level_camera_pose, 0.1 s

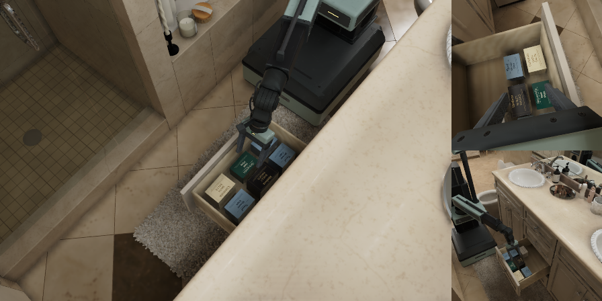R 2 1361 630, -22 93 -30, -76 4 65, 80. Camera 1576, -5 90 43, 100 6 0
R500840408478593470424504565080

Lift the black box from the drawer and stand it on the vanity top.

R510841403478594473424501565080
